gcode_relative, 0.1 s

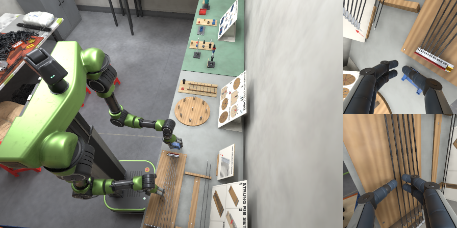R 353 -208 863, 48 -12 -87, 84 -21 50, 9, tips 0 -14 146, 12 12 147, -12 12 147. L 470 107 897, 54 -8 -84, -83 -20 -52, 8, tips 0 13 145, 12 -12 146, -12 -12 146. Base. Camera 474 -470 2178, -4 55 -83, 100 2 -3

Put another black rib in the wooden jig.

T1 G91 G1 X22.2 Y-2.7 Z0.1 A0.0 B0.0 C0.3 S10.1
T2 G91 G1 X0.0 Y0.0 Z0.0 A0.0 B0.0 C0.0 S8.8
